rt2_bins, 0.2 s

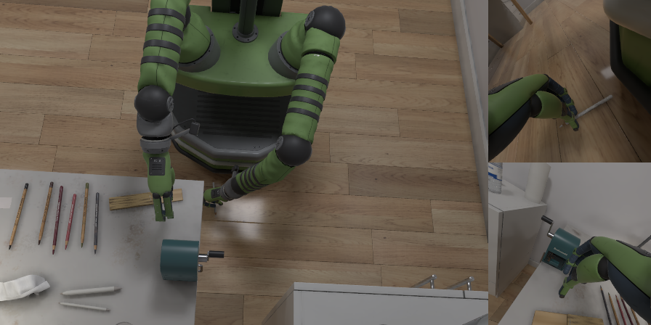R 706 -178 832, 23 8 -97, 97 0 23, 27, tips 15 20 147, 23 62 143, 6 62 143. L 417 -58 34, -1 12 -99, -8 99 12, 10, tips 15 -28 146, 23 -53 144, 6 -54 144. Camera 1112 -75 2015, -40 5 -91, -3 100 7

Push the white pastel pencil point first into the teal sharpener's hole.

0 109 131 133 128 128 130 204 128 129 128 128 127 128 128 127 128 127 127 128 128 128 128 221 128 128 128 128 128 128 128 128 128
